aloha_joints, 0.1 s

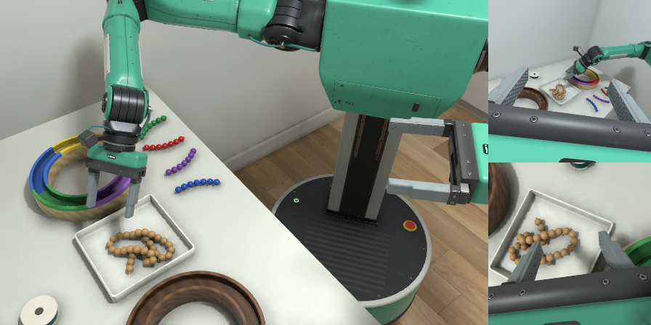R joints -28 92 21 117 -114 52 39, 561 -498 101, 61 -2 -79, -3 -100 0, 78. L joints 63 31 -36 108 -71 53 -23, 560 10 388, 7 -100 -7, -100 -7 2, 110. Torso joints 529. Camera 1060 -54 835, -67 -21 -71, -29 96 -1
[1.105, 0.541, -0.623, 1.884, -1.237, 0.918, -0.399, 1.00, -0.482, 1.613, 0.369, 2.043, -1.988, 0.900, 0.680, 0.71, 0.529]

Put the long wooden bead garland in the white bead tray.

[1.105, 0.541, -0.623, 1.883, -1.237, 0.918, -0.400, 1.00, -0.383, 1.501, 0.431, 2.092, -1.956, 1.079, 0.597, 1.00, 0.528]
